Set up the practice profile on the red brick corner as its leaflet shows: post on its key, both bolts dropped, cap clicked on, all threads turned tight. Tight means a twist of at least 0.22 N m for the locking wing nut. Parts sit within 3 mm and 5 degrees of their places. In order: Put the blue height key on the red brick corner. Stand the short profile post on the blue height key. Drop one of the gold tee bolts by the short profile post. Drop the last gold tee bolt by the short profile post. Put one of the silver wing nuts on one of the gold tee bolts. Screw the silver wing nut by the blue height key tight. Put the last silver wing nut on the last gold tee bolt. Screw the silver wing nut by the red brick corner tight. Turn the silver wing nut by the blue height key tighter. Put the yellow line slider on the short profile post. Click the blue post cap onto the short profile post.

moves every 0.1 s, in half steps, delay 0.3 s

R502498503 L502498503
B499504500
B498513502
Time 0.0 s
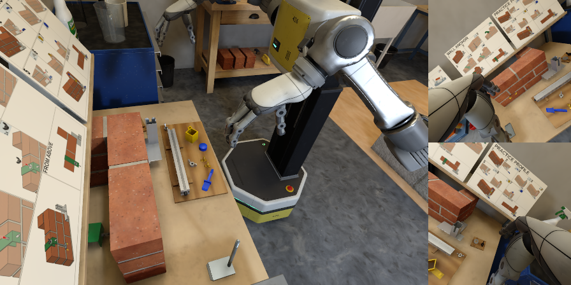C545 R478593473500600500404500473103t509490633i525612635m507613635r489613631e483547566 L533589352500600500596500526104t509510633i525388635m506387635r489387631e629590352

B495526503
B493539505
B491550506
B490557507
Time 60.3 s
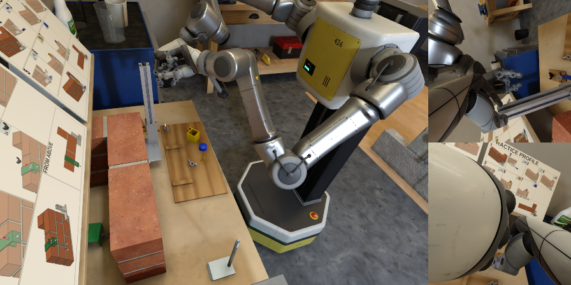C545 R477618433497599483401495488010t515531634i517569635m507547580r489544572e505557534 L467591418411546498510515402009t516468634i516431636m507453580r489457571e565632368

R574590442526464507500e487536409 L429436464537494473500
R575590444527464509500 L466468483519496488500
R575590444527464509500
R574588445527464509500e504548398
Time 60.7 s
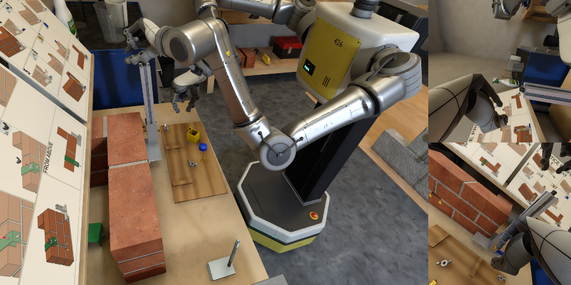C545 R491637422491600502408492462010t515531634i517569635m507547580r489544572e501565516 L449576410424564514520543412009t516468634i516431636m507453580r489457571e552613369

R574590445527464509500e511546395
R574590445526464510500e518546397
R556568458519472508500e518534422 L502498499
R528530481e510516464
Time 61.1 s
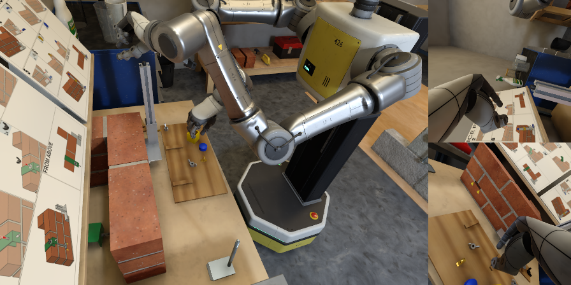C545 R506656412481597518421497439010t515531634i517569635m507547580r489544572e503574495 L448575409425564514521544413009t516468634i516431636m507453580r489457571e551612370

R508506497
R501498504499500498500
hold
R501498502
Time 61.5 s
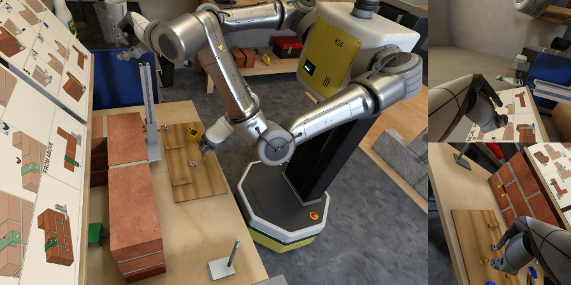C545 R513664406475594524429499429010t515531634i517569635m507547580r489544572e505578484 L448575409424564514521544413009t516468634i516431636m507453580r489457571e551612370

hold
hold
L502498503
hold
hold
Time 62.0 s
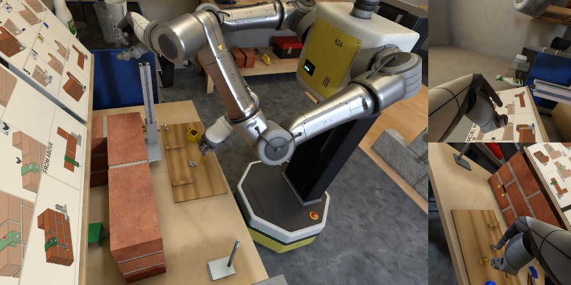C545 R513664407476594524430500429010t515531634i517569635m507547580r489544572e505578484 L448575409425564514521544413009t516468634i516431636m507453580r489457571e551612370

R500504503
R495526509
R488550517
R486556518500498500500
R490548516e501530512
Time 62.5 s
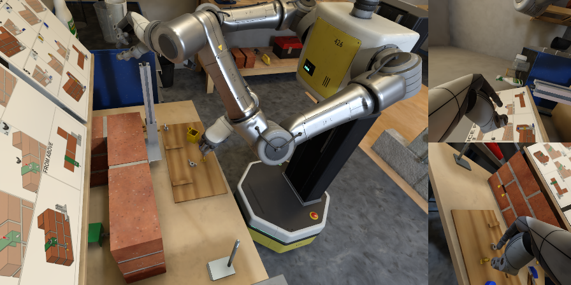C545 R512665407476594524430500429010t515531634i517569635m507547580r489544572e505579485 L448575409425564514521544413009t516468634i516431636m507453580r489457571e551612370

R495526509500500500500
hold
hold
R501498502
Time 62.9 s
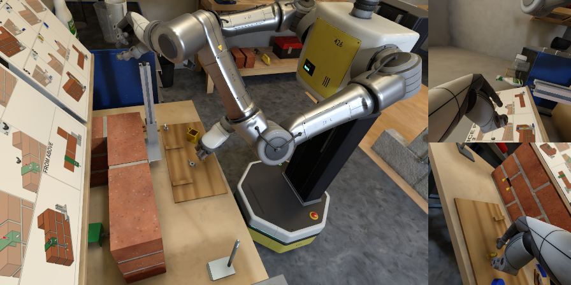C545 R510676410476594524430500429010t515531634i517569635m507547580r489544572e505586487 L448575409425564514521544413009t516468634i516431636m507453580r489457571e551612370

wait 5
Rt501504500i500498500
Rt501506500i500496500
hold
Rt501505500i500496500
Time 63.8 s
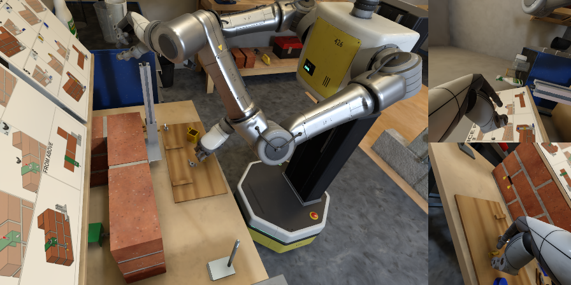C545 R509676410476594524430500429010t515531634i517569635m507547580r489544572e505586487 L448575409425564514521544413009t516468634i516431636m507453580r489457571e551612370

Rt500504500i500496500
Rt501504500i501496500
Rt501504500i501495500
Ri500495500
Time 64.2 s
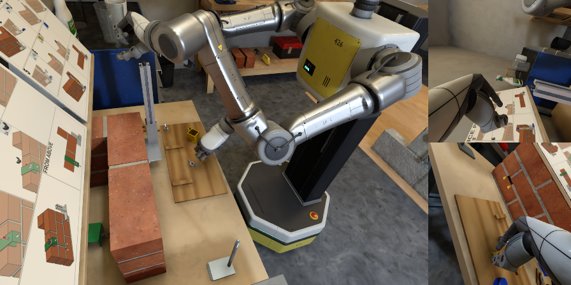C545 R509676410476594524430500429001t517539634i517564635m507547580r489544572e505586487 L448575409425564514521544413009t516468634i516431636m507453580r489457571e551612370

Rt500504499i500497499r500500499
Rt501509496i501492496m500500497r500500497 L501498502
Rt501514494i502487494
R502498503t501513495m500500496r500500497
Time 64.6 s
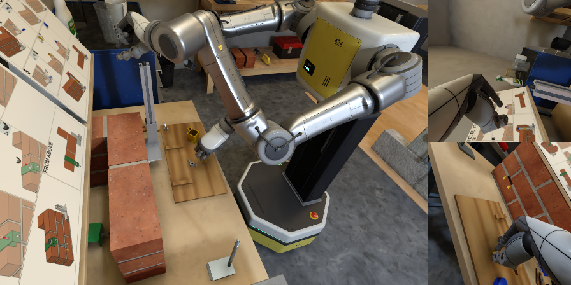C545 R509676410476594524430500429000t517541635i517561636m507547580r489544572e505586487 L448575409425564514521544413009t516468634i516431636m507453580r489457571e551612370

R502484503t501513496m500500497r500500497
R501458502t501512496m500500497r500500497
R489428509494506492500t501513496m500500497r500500497e488450530
R471406525484518477500t501513495m500500497r500501497e481436573
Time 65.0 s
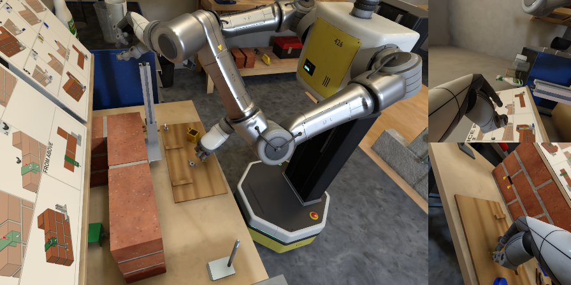C545 R510676410476594524430500429000t517542634i517561635m507547576r489544568e505586488 L448575409425564514521544413009t516468634i516431636m507453580r489457571e551612370

R454394539476528463500t501513495m500500497r500501497e481432612 Le498498501
R444388549470534455500t501513495m500500497r500501497e488436631 Le497498502
R438386551466538450500t500512496m500500497e501438631
R437388552466538450500t500512496m500500497r500501498e510442627
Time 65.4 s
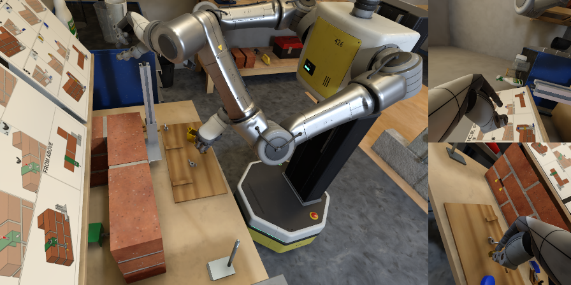C545 R506661413487597519425503434000t517542634i517561635m507548573r489544564e502574501 L448575409424564514521544413009t516468634i516431636m507453580r489457571e551612370

R435390551466538450500t500512496m500501498e518448618
R431394549466538450500t500513496m500501498r499501499e522458597
R429396545466538450500t500513496e524464583
R425400544465538452500t500513495r500501500e522472564
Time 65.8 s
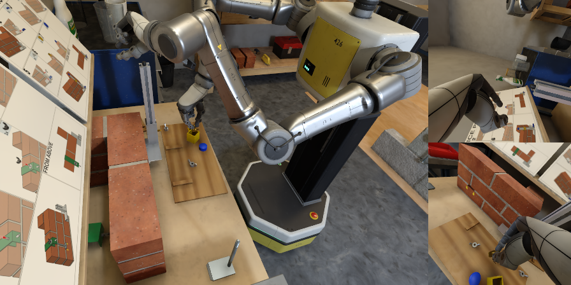C545 R496642421519598499414516451000t517542634i517561635m507548569r489545561e502565521 L448575409425564514521544413009t516468634i516431636m507453580r489457571e551612370

R422402540465538452500t500513495
R421404539466538450500t500512495
R420406537466538450500t500512495
R420410537467538452500t500512496
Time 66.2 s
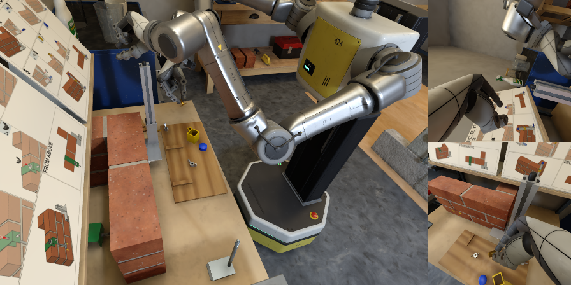C545 R483621429547582468413538468000t517542634i517561635m507549568r489546560e506557539 L448575409425564514521544413009t516468634i516431636m507453580r489457571e551612370

R422412533467536452500t500512496
R425412531467536452500t500512496
R447432506474530460500t500513496
R481468466484518477500t500513496
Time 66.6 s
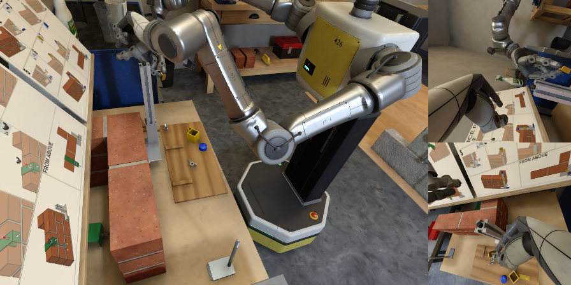C545 R464598436558548434425563480000t517542634i517560635m507549568r489547560e509557547 L448575409425564514521544413009t516468634i516431636m507453580r489457571e551612370

R508494448t500513496
R511500466t500513495
Rt500513495
Rt500512495
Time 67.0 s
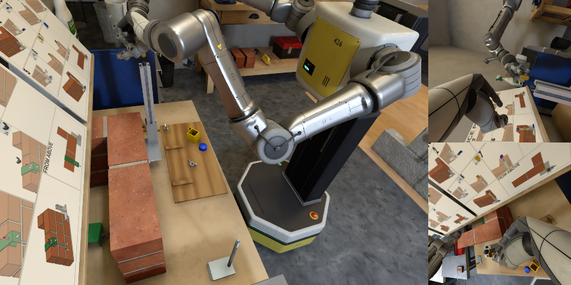C545 R455587433554522419439577480000t517542634i517561635m507549568r489547560e507559543 L448575410425564514521544413009t516468634i516431636m507453580r489457571e551612370

Rt500512495
Rt500512496
R505498496t500512496
R506498495t500512496
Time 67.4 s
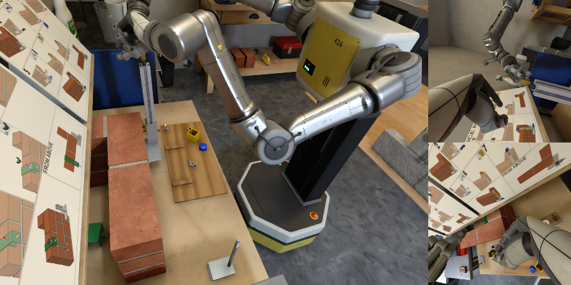C545 R456587431554523419439577481000t517542634i517561635m507549568r489547560e507559543 L448575409425564514521544413009t516468634i516431636m507453580r489457571e551612370

R506498495t500513496
R505498496t500513496
Rt500513496
Rt500512495
